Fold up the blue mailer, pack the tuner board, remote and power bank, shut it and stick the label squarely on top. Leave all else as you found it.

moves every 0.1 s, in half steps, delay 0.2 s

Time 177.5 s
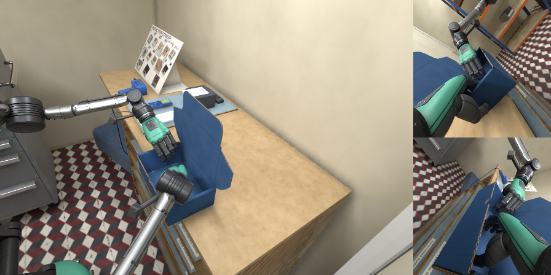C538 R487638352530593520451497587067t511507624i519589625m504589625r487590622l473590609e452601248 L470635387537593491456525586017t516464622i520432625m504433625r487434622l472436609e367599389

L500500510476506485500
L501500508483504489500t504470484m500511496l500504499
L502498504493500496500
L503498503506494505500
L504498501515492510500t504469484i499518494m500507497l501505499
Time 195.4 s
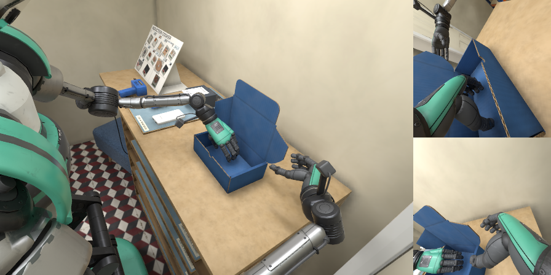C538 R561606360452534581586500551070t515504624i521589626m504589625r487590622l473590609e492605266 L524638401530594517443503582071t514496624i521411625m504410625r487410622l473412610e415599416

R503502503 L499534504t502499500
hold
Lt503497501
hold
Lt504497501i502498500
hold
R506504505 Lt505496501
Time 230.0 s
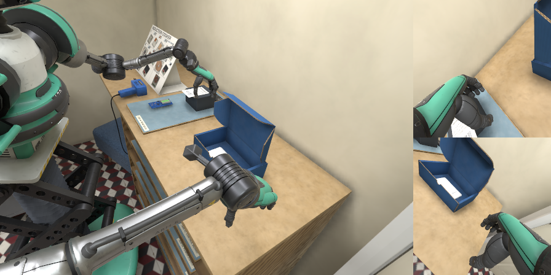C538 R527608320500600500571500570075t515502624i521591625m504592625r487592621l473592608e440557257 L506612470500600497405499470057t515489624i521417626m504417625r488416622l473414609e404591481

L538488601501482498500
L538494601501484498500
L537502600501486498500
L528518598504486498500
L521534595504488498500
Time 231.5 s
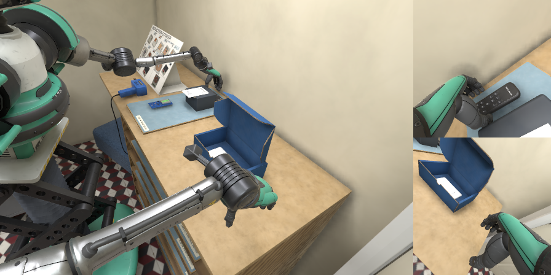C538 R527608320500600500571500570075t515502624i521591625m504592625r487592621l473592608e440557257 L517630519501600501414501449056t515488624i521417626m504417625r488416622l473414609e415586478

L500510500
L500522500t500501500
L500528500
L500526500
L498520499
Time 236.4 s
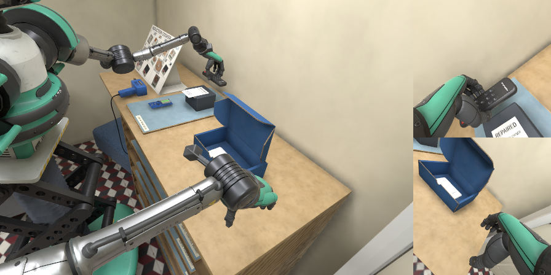C538 R527608320500600500571500570075t515502624i521591625m504592625r487592621l473592608e440557257 L514603501502600501412502453041t516481624i520425625m503425625r487426622l472429609e412584481

L470458401e498502499
L470464398499502502500
L470470395
L471476393
L474482393
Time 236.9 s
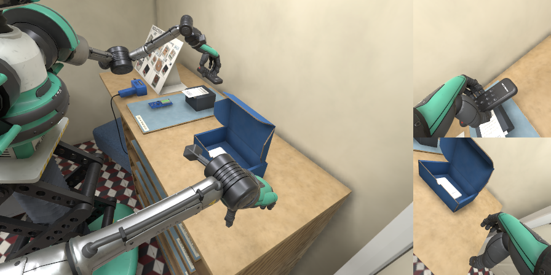C538 R527608320500600500571500570075t515502624i521591625m504592625r487592621l473592608e440557257 L507591476502600500411502454041t515481624i520425625m504425625r487426622l472429609e412586480

L476486390
L478490389
L481496388
L485504389
L489512390500500500500
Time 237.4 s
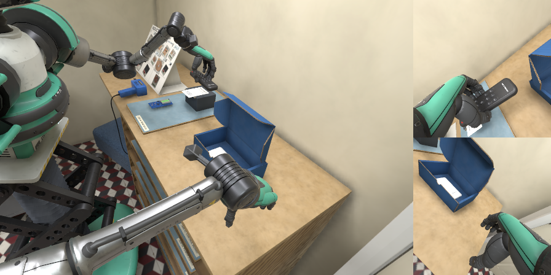C538 R527608320500600500571500570075t515502624i521591625m504592625r487592621l473592608e440557257 L501588451501600500411501454041t515481624i520426625m504425625r487426622l472429609e417588475

L494518391
L502524393
L508532395499498502500e536508444
L517542400
L528552406500498500500
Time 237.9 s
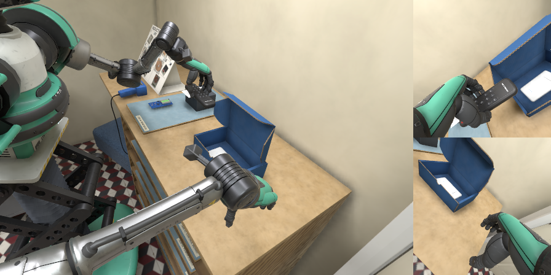C538 R527608320500600500571500570075t515502624i521591625m504592625r487592621l473592608e440557257 L499592420502600501411502454041t515481624i520426625m504425625r487426622l472429609e428592459

L539558415
L547564424498498499500e524488458
L554570438498496499500e529472474
L560574449e527476468
L566578461500496500500e520492454
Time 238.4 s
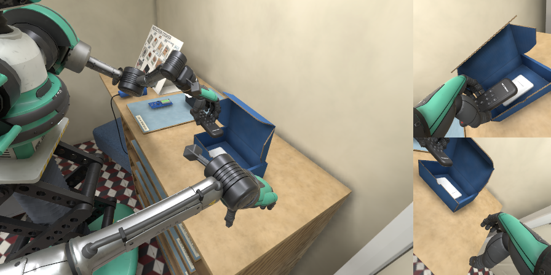C538 R527608320500600500571500570075t515502624i521591625m504592625r487592621l473592608e440557257 L508606398501600501412501452041t515481624i520426625m504425625r487426622l472429609e435590446

L569578469e515496447
L559576481500498497500
L543572492500498497500
L523562501
L510544503
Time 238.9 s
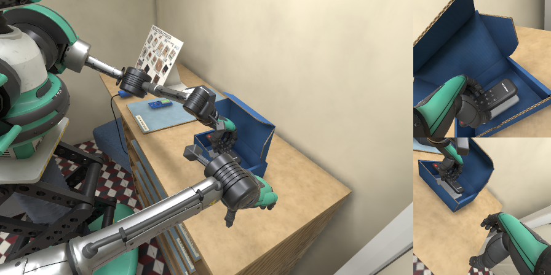C538 R527608320500600500571500570075t515502624i521591625m504592625r487592621l473592608e440557257 L523626389501600502413502450041t515481624i520426625m504425625r487426622l472429609e439589434

L502524504
hold
hold
hold
hold
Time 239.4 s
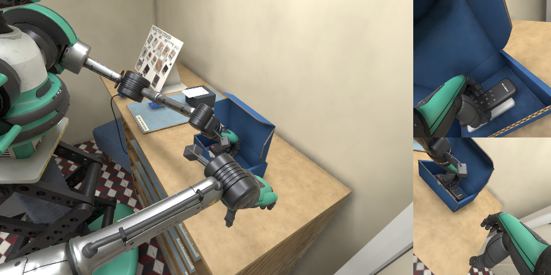C538 R527608320500600500571500570075t515502624i521591625m504592625r487592621l473592608e440557257 L525634390502600501414502450041t515481624i520426625m504425625r487426622l472429609e438591433

L500502500
L500506500
L499508502
L500498500
L500498500
hold
Lt501478495i501511498m500507498r501503499
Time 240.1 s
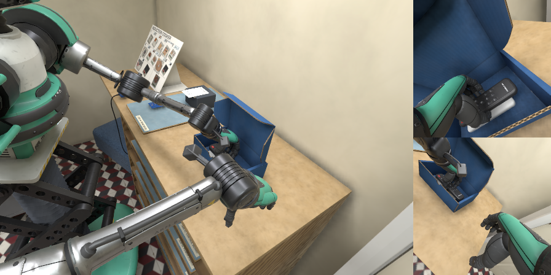C538 R527608320500600500571500570075t515502624i521591625m504592625r487592621l473592608e440557257 L525634390502600501414502450041t515481624i520426625m504425625r487426622l472429609e438591433

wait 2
Lt500489498i500506499m500504499r500502500
Lt499500500i499500500m500501500r499500500
Lt500501500i499499500m500499500r500499500l500499500
Lt500501500i500498500m500498500r500498500l500498500
Lt500501500i500498500m500498500r500497500l500497500
Lt500502500i500497500m500497500r500497500l500496500
Lt500505500i500496500m500495500r500495500l500490500
Lt500504500m500497500
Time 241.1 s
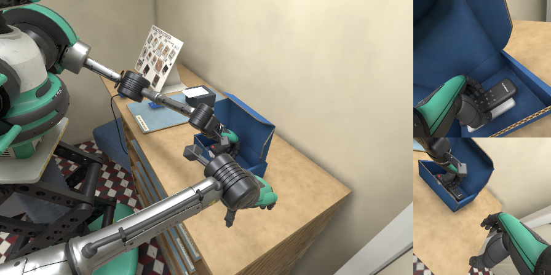C538 R527608320500600500571500570075t515502624i521591625m504592625r487592621l473592608e440557257 L525634390502600501414502450046t515484624i521423626m504423626r487423622l473426609e438591433

Lt500502500
hold
L497480500
L494448498
L488422498
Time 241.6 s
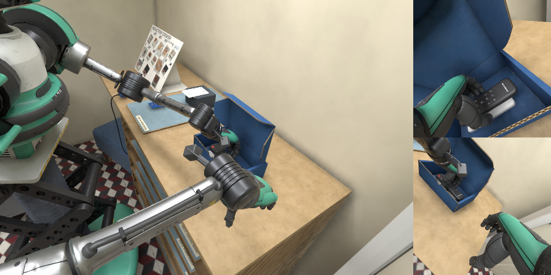C538 R527608320500600500571500570075t515502624i521591625m504592625r487592621l473592608e440557257 L525634390502600501414502450054t515488624i521419626m504419626r487419622l473417609e438591434

L479416501
L459432505
L436460509499500502500
L419482514e476522548
L413490514e474520551
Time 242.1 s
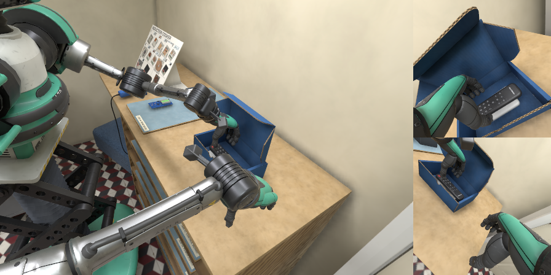C538 R527608320500600500571500570075t515502624i521591625m504592625r487592621l473592608e440557257 L519617390502600501414503449054t515488624i521419626m504419626r487418622l473417609e438590439

L430494513e481508542
L462498505
hold
hold
hold
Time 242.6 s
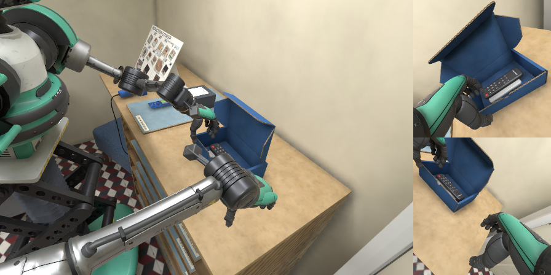C538 R527608320500600500571500570075t515502624i521591625m504592625r487592621l473592608e440557257 L504614392502600501414502449054t515488624i521419626m504419626r487418622l473417609e434592447

hold
B500499501
B500494509
L500500500 B501485523
B503473541
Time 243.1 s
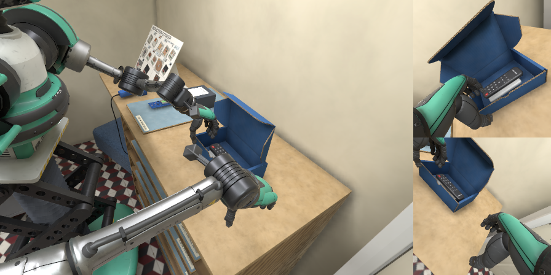C538 R527608321500600500570500571075t515502624i521591625m504592625r487592621l473592608e441557257 L504614393501600500414501449054t515488624i521419626m504419626r487418622l473417609e434592446

B505463555
B506456565
B506453571
B506453573
B506455569
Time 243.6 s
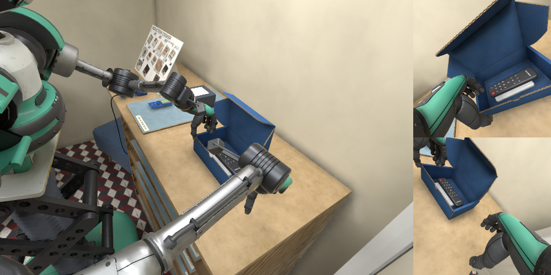C538 R541608333500600500555500583075t515502624i521591625m504592625r487592621l473592608e468557255 L504615399501600501426502433054t515488624i521419626m504419626r487418622l473417609e424592439

B505460560
B504469548
B502479533
B501490516
hold
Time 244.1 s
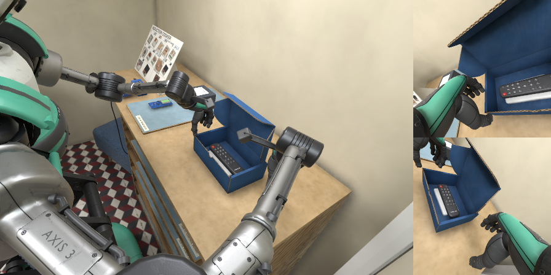C538 R552608348500600500538500593075t515502624i521591625m504592625r487592621l473592608e495557258 L502615406501600501440502420054t515488624i521419626m504419626r487418622l473417609e416592430

hold
hold
hold
hold
L476508517500516500500i500499500m500499500l500499500
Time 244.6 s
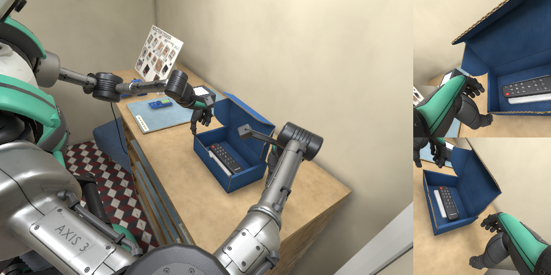C538 R551608350500600500537500593075t515502624i521591625m504592625r487592621l473592608e496557258 L501615407501600501441501419054t515488624i521419626m504419626r487418622l473417609e416592430

L451516535500532500500t500501500r500499500l500498500
L439518546500538500500i500499500
L443516547500540500500t500501500i500498500m500498500r500498500l500499500
L451514547500540500500t500501500
L455514548500540500500t500502500r500498500l500499500e408484549
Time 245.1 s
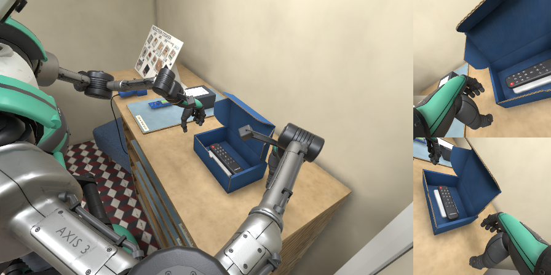C538 R551608350500600500537500593075t515502624i521591625m504592625r487592621l473592608e496557258 L491618415501600501423502436056t515488625i521418626m504418625r487417622l473415609e400594440

L459512549498538499500e412476544
L461510551498538499500i500499500m500499500l500499500
L462510552500540500500r500499500l500499500
L467508553500540500500t500502500i500498500m500498500r500499500l500499500
L468508554500540500500r500499500l500499500
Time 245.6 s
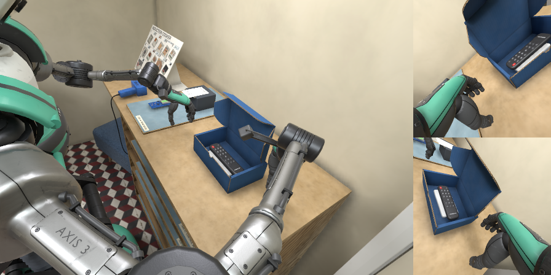C538 R552608350500600500537500593075t515502624i521591625m504592625r487592621l473592608e496557258 L481621428502600500406502467059t515490625i521416626m504416625r487415622l473413609e378589450

L470508556500538500500i500498500m500498500r500498500l500499500
L470506556500538500500l500499500
L473506555500540500500t500501500l500499500
L474504557500540500500i500499500m500499500
L476504558500540500500t500502500m500498500r500499500l500499500
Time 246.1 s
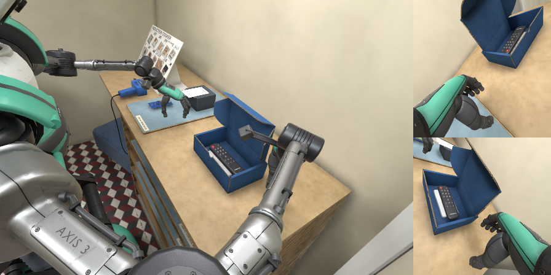C538 R552608350500600500537500593075t515502624i521591625m504592625r487592621l473592608e496557258 L473623442502600499400502501063t515492625i521414626m504414625r487413622l472411609e364581454

L476502558500540500500i500499500
L474504557500540500500t500502500i500498500r500498500l500499500
L473504558500540500500
L471504557500540500500t500502500m500499500r500498500l500499500
L471502557500540500500i500499500
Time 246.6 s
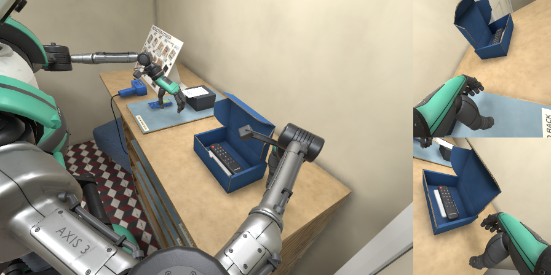C538 R552608350500600500537500593075t515502624i521591625m504592625r487592621l473592608e496557258 L467625457502600499406502535067t515494625i521412626m504412625r487412622l472410609e361578455

L473502555502540501500i500499500m500498500l500498499
L471504557502540501500i500499500r500499500
L470504558502540501500t500502500i500498500m500498500r500498500
L467504559500540500500
L466504557501540498500i500498500l499496499
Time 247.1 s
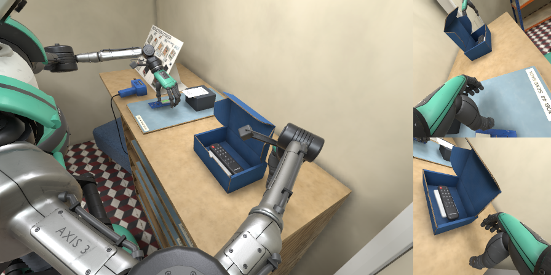C538 R552608350500600500537500593075t515502624i521591625m504592625r487592621l473592608e496557258 L460626470501600498422502562070t515496625i521411626m504410625r487410622l473411609e366578455

L463504555503538500500
L464506550502536501500
L476514532502524501500
L491522514
L499518502
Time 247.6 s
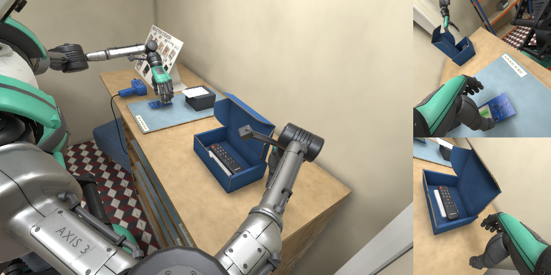C538 R552608350500600500537500593075t515502624i521591625m504592625r487592621l473592608e496557258 L451627484501600498448502585073t515497625i521409626m504409625r487409622l473408608e377577456

hold
hold
hold
L496510505
L492522506
L493530505
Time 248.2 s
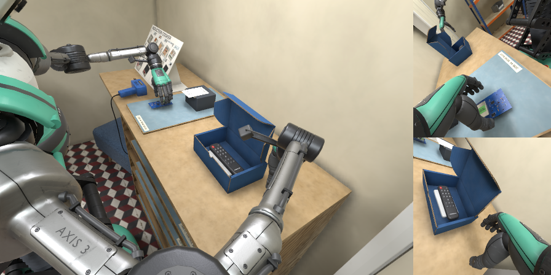C538 R552608350500600500537500593075t515502624i521591625m504592625r487592621l473592608e496557258 L451630485501600499448501585073t515497625i521409626m504409625r487409622l473408608e378578456

L499528502
L500516500
hold
L500500500
hold
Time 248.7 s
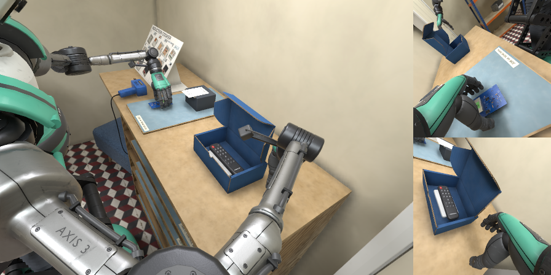C538 R552608350500600500537500593075t515502624i521591625m504592625r487592621l473592608e496557258 L450636485501600499448502585073t515497625i521409626m504409625r487409622l473408608e378580455

hold
L500502500
L500506500
L500508500
L500508500
L500508500
L500508500
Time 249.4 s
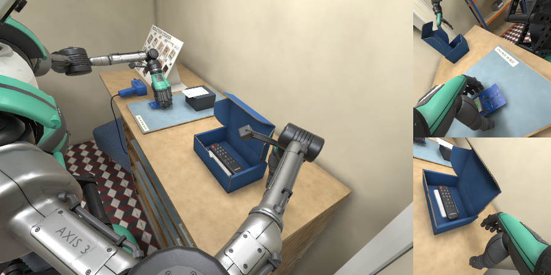C538 R552608350500600500537500593075t515502624i521591625m504592625r487592621l473592608e496557258 L450637486501600499448501585073t515497625i521409626m504409625r487409622l473408608e379580455

L497500500
L497498500m500499500
Lm501499500
hold
hold
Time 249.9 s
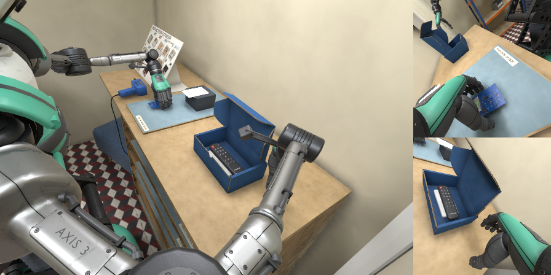C538 R552608350500600500537500593075t515502624i521591625m504592625r487592621l473592608e496557258 L450637486501600499448501585074t515498625i521409626m504409625r487409622l473408608e379580455

L500500500
Lt500496500i500504500m500505500r500505500l500505501
Ll500505501
Lt500496500i500504500m500505500r500505500l500504500
Lt500496500i500504500m500505500r500505500l499500499
Lt500496500i500504500m500505500r500505500l499498499
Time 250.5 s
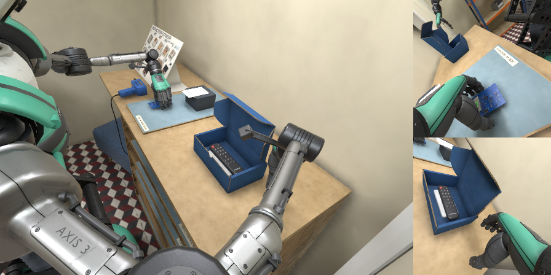C538 R552608350500600500537500593075t515502624i521591625m504592625r487592621l473592608e496557258 L450637486501600499448501585069t515496624i521412626m504412625r487412622l473414610e379580455

Lt500495500i500504500m500505500r500505500l499497498
Lt500495500i500504500m499505500r500505500l499497498
Lt500495500i500505500m499505500r500505500l499497498
Lt500495500i500505500m500505500r500505500l499492498
Lt500499500i500505500m500501500r500505500
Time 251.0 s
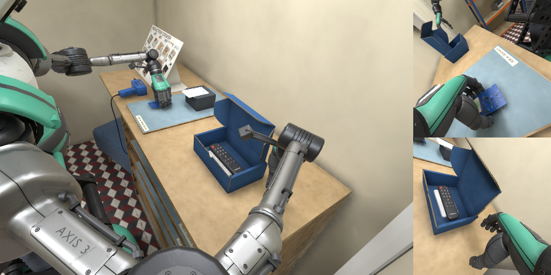C538 R552608350500600500537500593075t515502624i521591625m504592625r487592621l473592608e496557258 L450637486501600499448501585056t515491624i521418626m504421625r487421622l474418611e379580455

Li500505500r500500499
Lt500497500i500501500m500501500r500501500
Lt500491499i500502499m500503499
Lt501486499i500505499m500504499
L500496500t501485499i500507499r500502499
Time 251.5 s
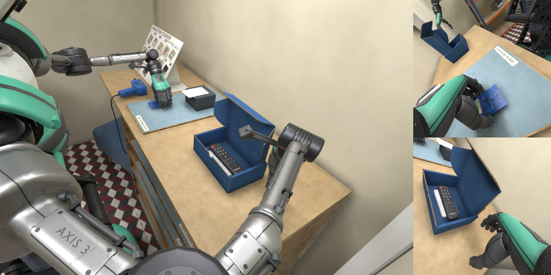C538 R552608350500600500537500593075t515502624i521591625m504592625r487592621l473592608e496557258 L450637486501600499448501585054t515491624i521423626m504422626r487423622l472410609e379580455

L500488500m500505499r500503499
L500476500t500486499i500508499
L498460499r500502500
L498458499
L500474500
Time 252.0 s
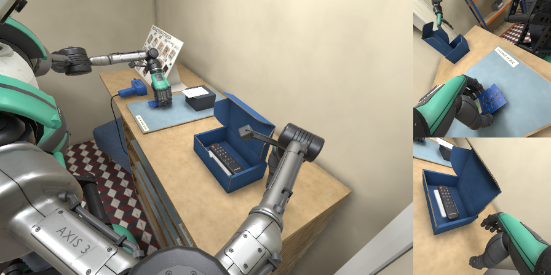C538 R552608350500600500537500593075t515502624i521591625m504592625r487592621l473592608e496557258 L450634486501600499448501585051t516489624i521423625m504423625r487424621l472410609e378579455

hold
L500500500
hold
L502498481498494499500
L509496445495480496500
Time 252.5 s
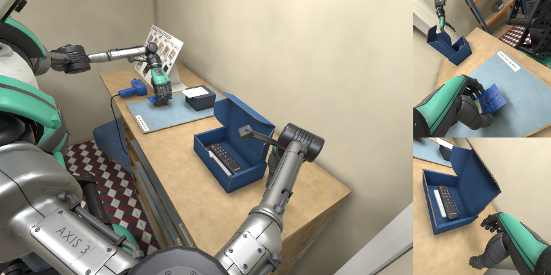C538 R552608350500600500537500593075t515502624i521591625m504592625r487592621l473592608e496557258 L450630486501600499448501585051t516489624i521423625m504423625r487424622l472410609e377578456

L517492413494470495500
L523484400494464495500
L530474398492464494500e431492495
L533466400494462495500t499486499r501502500
L537460404495462493500
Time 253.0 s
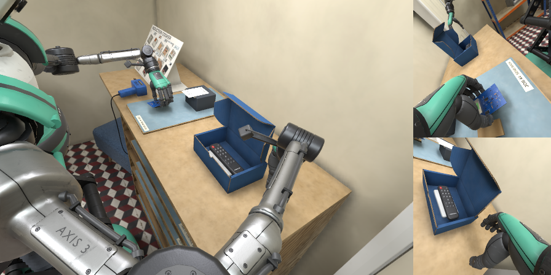C538 R551608350500600500537500593075t515502624i521591625m504592625r487592621l473592608e496557258 L454628468504600496431506572051t516489624i521423625m504423625r487424622l472410609e361580454

L542456408497462495500
L547452412497464495500
L550450414497464495500
L553450417498464496500
L556450419498462496500
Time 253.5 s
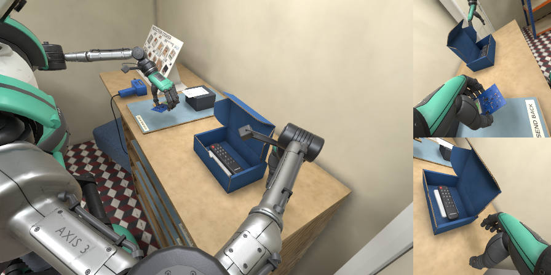C538 R552608350500600500537500593075t515502624i521591625m504592625r487592621l473592608e496557258 L463618447509599495413510549051t515490624i521423625m504423625r488424622l472410609e356577455

L559454422498462499500
L563456423498462499500
L568460424500462500500
L571466423500462500500
L574474426499460502500
